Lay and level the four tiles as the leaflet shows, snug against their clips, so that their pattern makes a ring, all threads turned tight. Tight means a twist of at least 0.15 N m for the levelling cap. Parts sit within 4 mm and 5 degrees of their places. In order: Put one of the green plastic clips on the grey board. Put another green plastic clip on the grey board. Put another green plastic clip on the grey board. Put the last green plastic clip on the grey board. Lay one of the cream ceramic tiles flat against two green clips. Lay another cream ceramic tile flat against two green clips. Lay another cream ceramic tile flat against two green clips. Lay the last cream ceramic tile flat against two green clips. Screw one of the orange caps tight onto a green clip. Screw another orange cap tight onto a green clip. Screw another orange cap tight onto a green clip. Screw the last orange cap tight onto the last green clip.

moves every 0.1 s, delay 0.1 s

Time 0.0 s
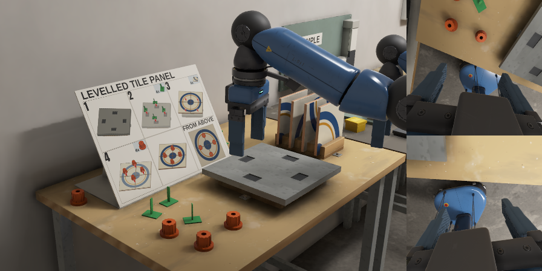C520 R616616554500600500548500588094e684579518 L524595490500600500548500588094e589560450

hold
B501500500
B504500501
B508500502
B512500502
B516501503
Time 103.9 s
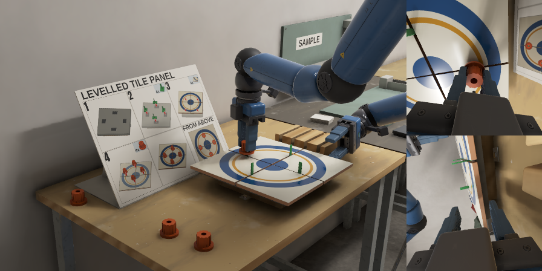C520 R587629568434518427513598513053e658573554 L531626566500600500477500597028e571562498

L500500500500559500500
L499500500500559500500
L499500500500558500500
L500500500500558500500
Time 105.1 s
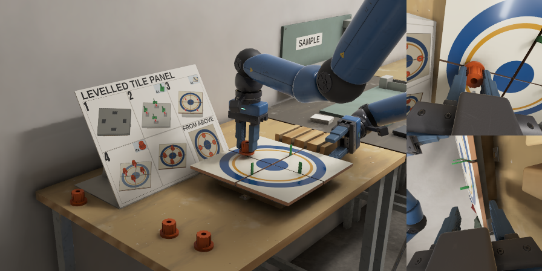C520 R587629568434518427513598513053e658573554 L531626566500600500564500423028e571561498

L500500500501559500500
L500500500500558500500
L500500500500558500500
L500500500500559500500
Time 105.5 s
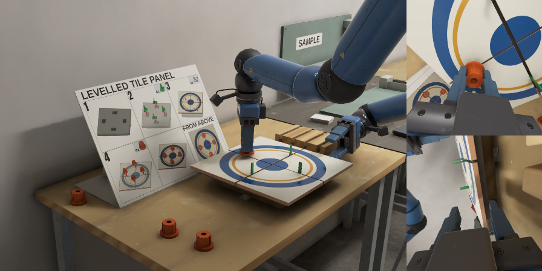C520 R587629568434518427513598513053e658573554 L531627566500600500480500402028e571562498

L500500500500554500516
L500500500500534500500
L500500500500509500500
L500500500500479500500
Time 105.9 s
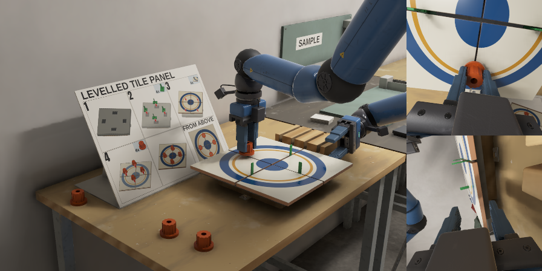C520 R587629568434518427513598513053e658573554 L530627566500600500426500433041e571561498

L500500500500454500500
L500500500500443500500
L500500500500441500500
L500500500500441500500
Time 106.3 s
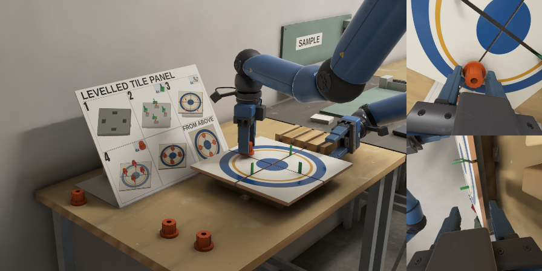C520 R587629568434518427513598513053e658573554 L530627566500600500485500401044e571561498

L501500499500442500500
L501499499500442500500
L500499500500442500500
L500500500500442500500
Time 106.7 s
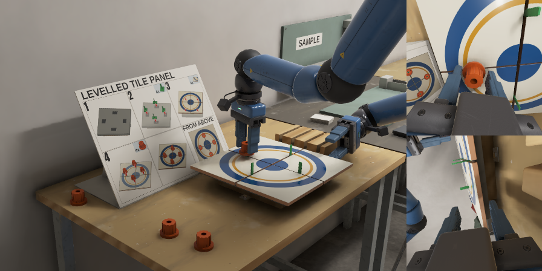C520 R587629568434518427513598513053e658573554 L531627566500600500568500427044e571562498

L500500500500442500500
L500500500500441500500
L500499500500441500500
L500499500500442500500
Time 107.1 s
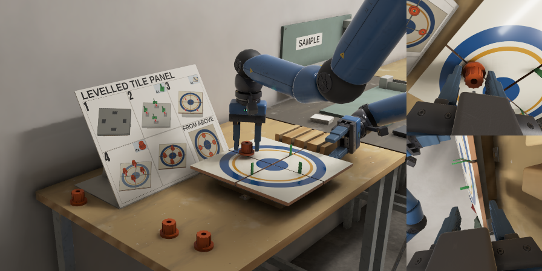C520 R587629568434518427513598513053e658573554 L531627566500600500600500507044e571562497

L500500500500442500500
L500500500500442500500
L500500500500442500500
L500500500500442500500
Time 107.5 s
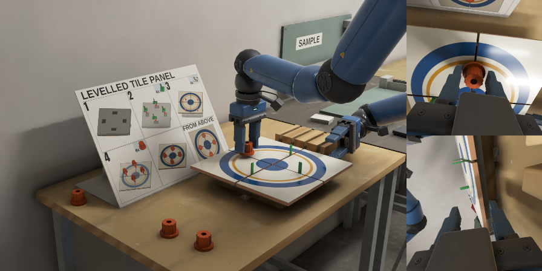C520 R587629568434518427513598513053e658573554 L530627566500600500557500582044e571562498

L500500500500442500500
L500499499500442500500
L501499499500441500500
L501500500500441500500
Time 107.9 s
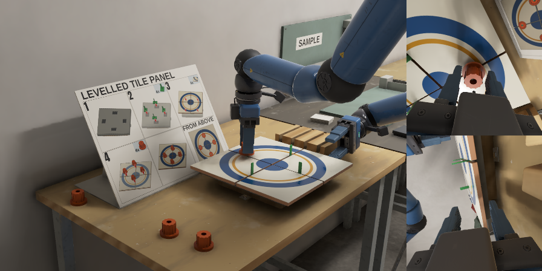C520 R587629568434518427513598513053e658573554 L530627566500600500472500596044e571562498

L500500500500442500500
L500500500500442500500
L500500500500441500460
L500499500500442500460
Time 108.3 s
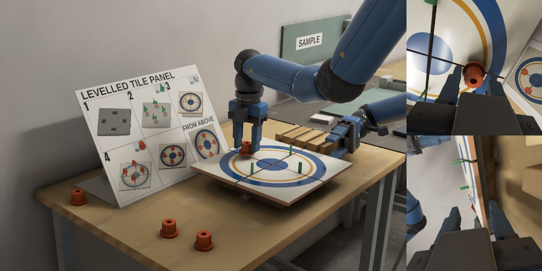C520 R587629568434518427513598513053e658573554 L531627566500600500407500537044e571561498

L500499500500446500460
L500500500500467501500
L500500500500489501471
L500500499500498500500
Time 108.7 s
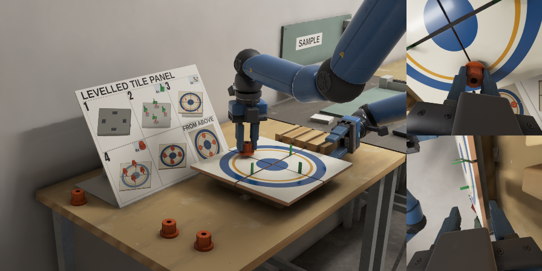C520 R587629568434518427513598513053e658573554 L531627566500600500403500476028e571561498

hold
hold
hold
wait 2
L500500500500525500500
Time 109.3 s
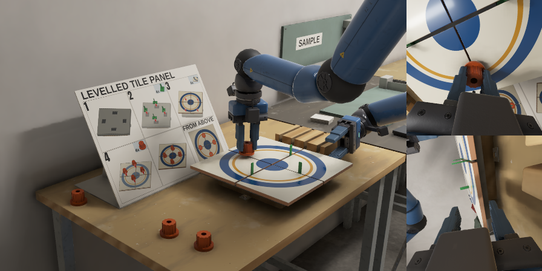C520 R588629568434518427513598513053e658573554 L531627566500600500403500475028e571562498

L500500500500550500500
L500500500500558500500
L500500500500558500500
L500500500500558500500
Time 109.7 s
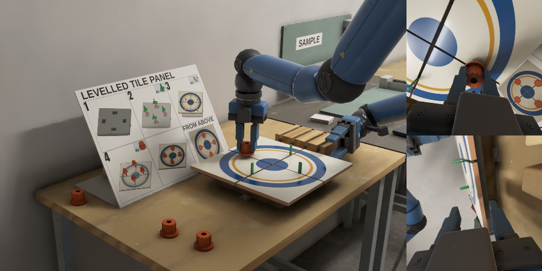C520 R588629568434518427513598513053e658573554 L531627566500600500416500554028e571561498

L500501500500558500500
L500501500500558500500
L500500500500558500500
L499500500500558500500
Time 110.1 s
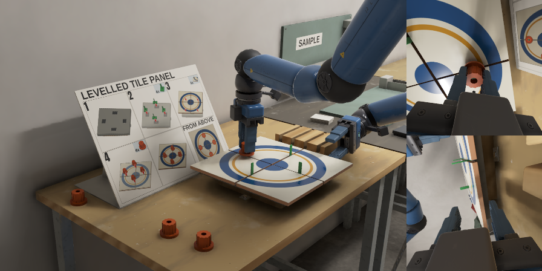C520 R588629568434518427513598513053e658573554 L531627566500600500489500599028e571562498

L499501500500559500500
L500501500500559500500
L500500500500558500500
L500500500500558500500
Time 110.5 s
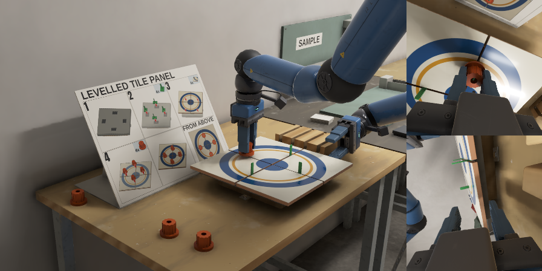C520 R588629568434518427513598513053e658573554 L531627566500600500571500571028e571562498

L500501500500558500500
L500501500500558500500
L500500500500559500500
L500500500500559500500
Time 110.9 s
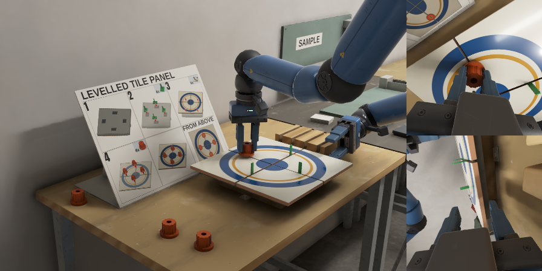C520 R588629568434518427513598513053e658573554 L531627566500600500599500489028e571562498

L500501500500558500500
L500501500500558500500
L500500500500558500500
L500501500500558500500
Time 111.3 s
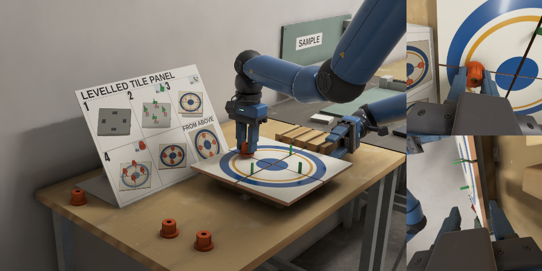C520 R587629568434518427513598513053e658573554 L531627566500600500554500416028e571561498

L500501500500559500500
L500500500500558500500
L500501500500558500500
L500501500500558500500
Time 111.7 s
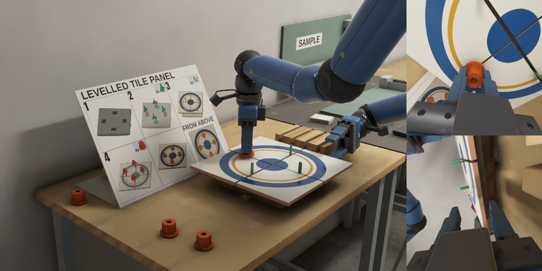C520 R588629568434518427513598513053e658573554 L531628566500600500468500405028e571561498

L500500500500555500516
L500500500500535500500
L500500500500509500500
L500500500500478500500
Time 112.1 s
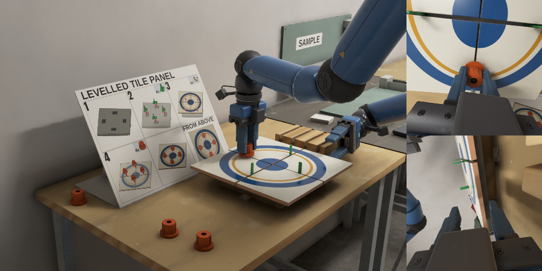C520 R587629568434518427513598513053e658573554 L531628566500600500426500433031e571561498

L500500500500453500500
L500500500500443500500
L500500500500442500500
L500499500500442500500
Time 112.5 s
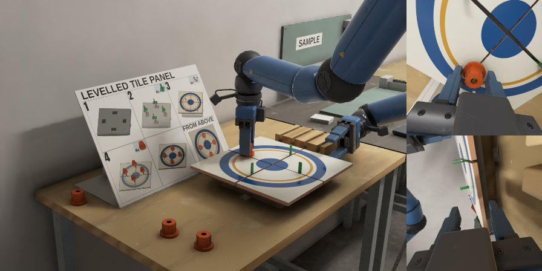C520 R587629568434518427513598513053e658573554 L531628566500600500495500400044e571561498

L500499500500441500500
L500500500500441500500
L500500499500442500500
L500500499500442500500
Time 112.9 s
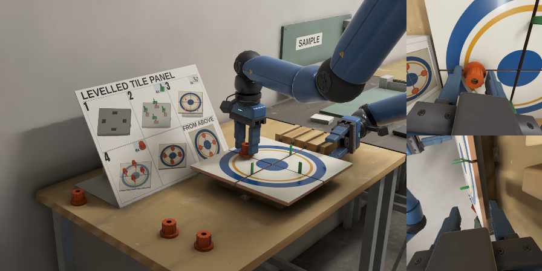C520 R587629568434518427513598513053e658573554 L530628566500600500575500434044e571561498

L500500500500442500500
L501500500500442500500
L501499500500442500500
L500499500500441500500
